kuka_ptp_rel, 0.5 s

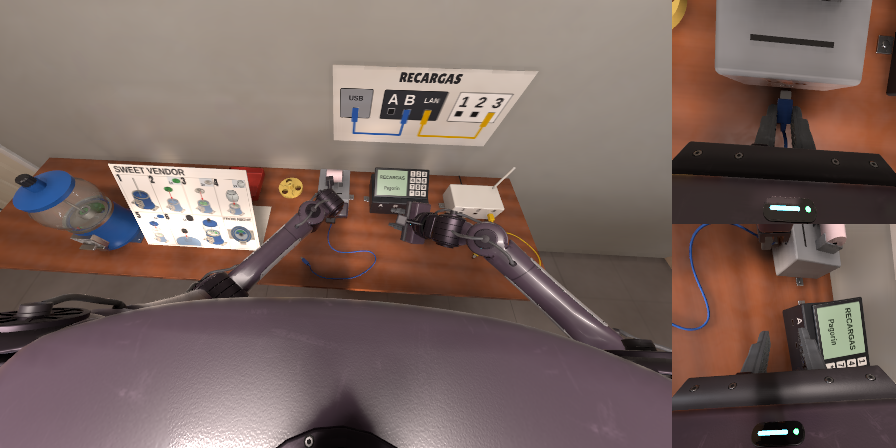R joints 0 50 -27 113 -33 -29 -6, 483 -160 158, 56 40 -73, 81 -9 58, 34. L joints 19 6 -39 72 -7 -65 45, 554 43 41, 37 0 -93, 0 -100 0, 16. Torso joints 836. Base. Camera 120 2 768, 48 3 -88, 6 -100 0

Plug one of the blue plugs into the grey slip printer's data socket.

R: PTP_REL {A1 0.05, A2 -0.04, A3 -0.01, A4 -0.07, A5 -0.04, A6 0.02, A7 0.00}
L: PTP_REL {A1 1.39, A2 -1.16, A3 1.30, A4 -2.54, A5 -0.84, A6 0.85, A7 -0.58}
L: GRIP(0.0)
